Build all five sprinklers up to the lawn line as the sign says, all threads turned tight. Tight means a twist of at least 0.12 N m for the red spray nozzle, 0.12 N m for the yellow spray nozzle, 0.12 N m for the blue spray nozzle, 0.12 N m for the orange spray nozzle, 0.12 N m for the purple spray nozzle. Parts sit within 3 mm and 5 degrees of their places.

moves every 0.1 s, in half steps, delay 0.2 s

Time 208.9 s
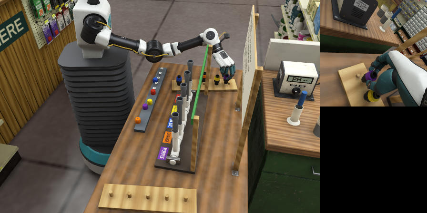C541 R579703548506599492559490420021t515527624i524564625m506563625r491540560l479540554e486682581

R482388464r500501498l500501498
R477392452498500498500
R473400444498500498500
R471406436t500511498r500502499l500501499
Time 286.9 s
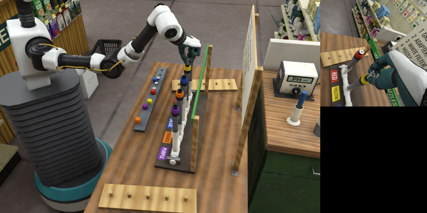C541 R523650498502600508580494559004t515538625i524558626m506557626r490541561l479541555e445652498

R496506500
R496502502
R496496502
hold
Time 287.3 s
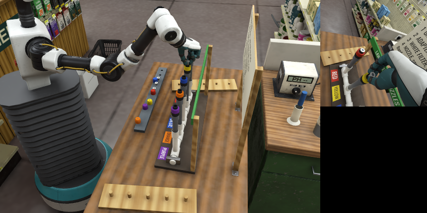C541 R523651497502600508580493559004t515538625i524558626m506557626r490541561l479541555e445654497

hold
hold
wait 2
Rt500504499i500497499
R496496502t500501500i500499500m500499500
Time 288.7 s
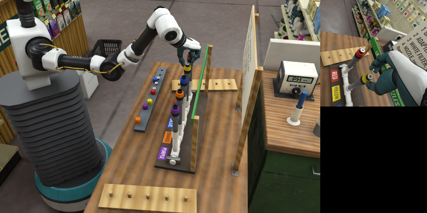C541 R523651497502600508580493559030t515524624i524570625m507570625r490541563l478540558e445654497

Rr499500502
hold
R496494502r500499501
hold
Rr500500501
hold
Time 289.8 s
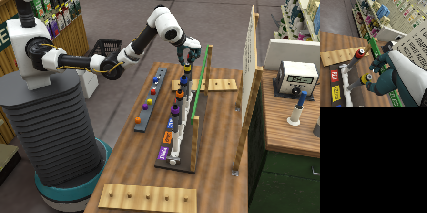C541 R523648498503600508580493559030t515524625i524569625m507570625r490540566l478539559e446652498

R475480574502514494500
R469488588504518492500
R465512588504520494500
R465536580502520494500
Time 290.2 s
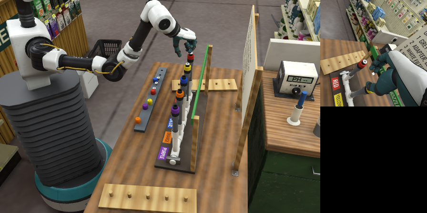C541 R518645511508599509585488551030t515524625i524569625m507570625r490540566l478539559e446661502

R465564568500522496500
R465584558500522498500
R467596546498520502500
R467598540498518502500
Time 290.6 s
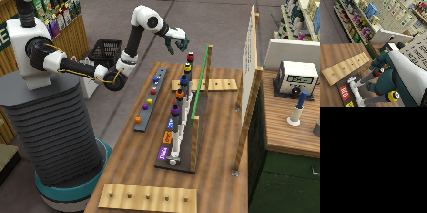C541 R511659526513599508592485536030t515524625i524569625m507570625r490540566l478539559e442679505

R462598536498518504500
R458598535498516504500
R452596533496514506500
R448594531496514508500
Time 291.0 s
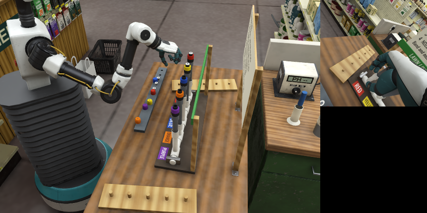C541 R503680533512599505596487524030t515524625i524569625m506570625r490540566l478539559e433698508

R442592531496514510500
R440590529496512512500
R440586527496510512500
R446580523498508512500
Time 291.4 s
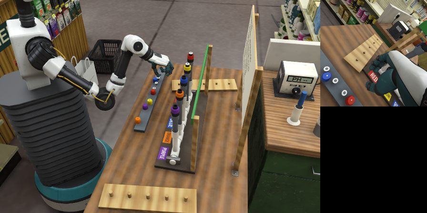C541 R492699539505600501599495516030t515524625i524569625m507570625r490540566l478539559e421713515

R460566519498506508500
R476546510498504504500
R488522506
hold
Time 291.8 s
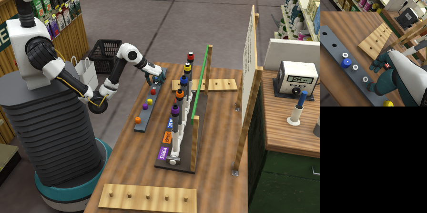C541 R485711542501600500599499512030t515524625i524569625m507570625r490540566l478539559e410721520

hold
hold
R498508500t500506500i500496500m500495500
R498518498
R498520498t500506500i500496500m500495500
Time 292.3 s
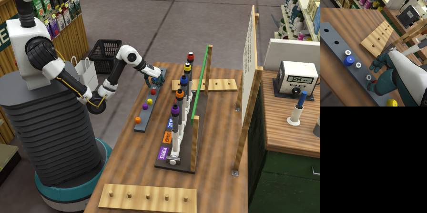C541 R485713542500600500599500512028t515525625i524568625m506569625r490540566l478539559e409722520

R498514500t500505500i500496500m500495500
R498508502t500505500i500496500m500495500
R498504502t500505500i500495500m500495500
R498498502t500505500i500495500m500495500
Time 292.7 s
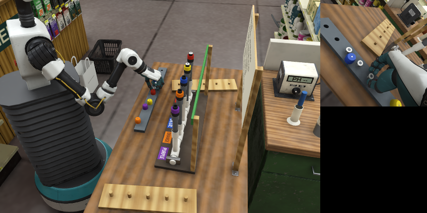C541 R485717541500600500599500512014t515532625i524563625m506562625r490540566l478539559e407723519

Rt500505500i500495500m500495500
Rt500506500i500495500m500495500
Rt500501500i500499500m500494500
Rt500503499i500498500m500496500
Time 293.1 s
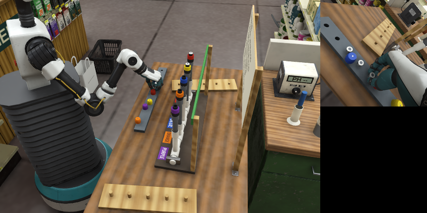C541 R485717541500600500599500512006t515536625i524558626m507556626r490540566l478539559e407723519

Rt501509497i499496498m499498498r500500499
Rr500500497l501500498
Ri499497499
Rm500498499r500500497l501500497
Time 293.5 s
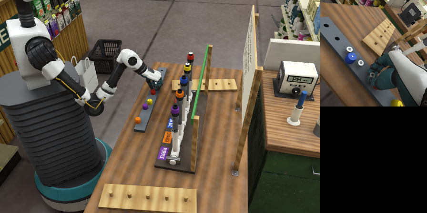C541 R485717541500600500599500512004t515537625i524557625m506555625r490540565l478539559e407723519

R498490502
R498478502
R500462502t500506499i499496499r500501498l500501499
R506450500
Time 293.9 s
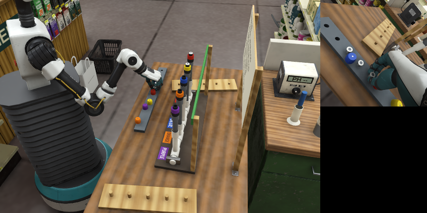C541 R485716542500600500599500512003t515538625i524558626m506556625r490540562l479539556e408723519

R518434502500502496500
R536418502500504492500
R550406501502506488500
R556400501502506486500
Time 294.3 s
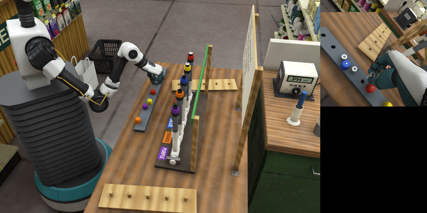C541 R490701542504600500599496510004t515538625i524557626m506556625r490541561l479540555e416717523

R556398495500508486500
R554400487500508488500
R550400475500510488500
R546400465500510488500
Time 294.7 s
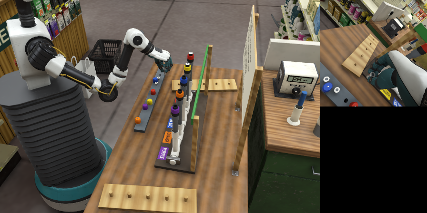C541 R501684541511599501599489505004t515538625i524557626m506556625r490541561l479540555e429704527

R541400453500512490500
R535402446500512492500
R531406440500514492500
R527408434500514492500
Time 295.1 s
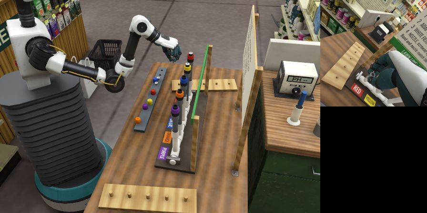C541 R512662530518598500598482496004t515538625i524557626m506556625r490541561l479540555e439689525

R523414426498512494500
R517420418498512496500
R511430410500512498500
R505440402500510500500
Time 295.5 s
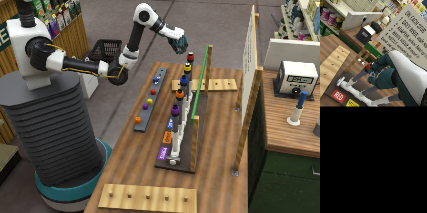C541 R517646515521598497597479488004t515538625i524557626m506556625r490541561l479540555e445674520

R499452394500508502500
R495462390500508504500
R489472388500508506500
R485482388502506508500
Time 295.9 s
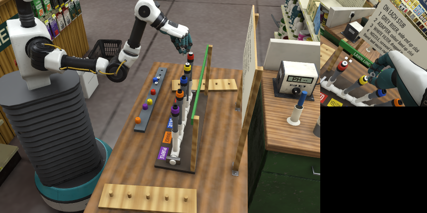C541 R518638493518598497597482482004t515538625i524557626m506556625r490541561l479540555e446663507

R483490388502504508500
R479496388502502508500
R477502388500502508500
R475504388502502510500
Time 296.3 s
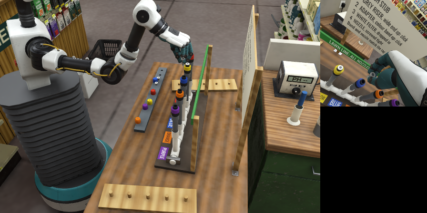C541 R515637472513599498597487479004t515538625i524557626m506556625r490541561l479540555e444657493

R475508388502502510500
R475512390502502510500
R477516394500502508500
R477522400500502508500
